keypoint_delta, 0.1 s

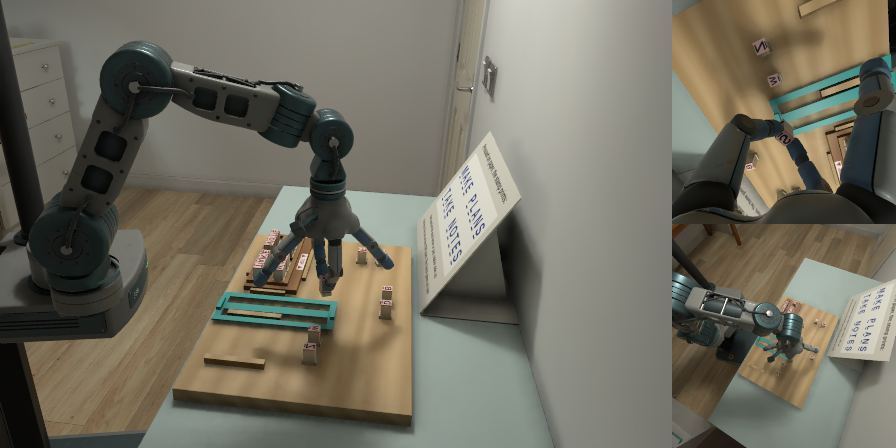R -1 515 855, 1 100 0, -30 0 95, 16, tips 0 -17 158, 118 0 143, 0 18 157, -118 0 143. Base. Camera 635, 1 43 90, 100 -3 0

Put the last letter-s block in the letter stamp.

R476500564484501514511500488t500502498i501500500m500498500r500500500 B500500500
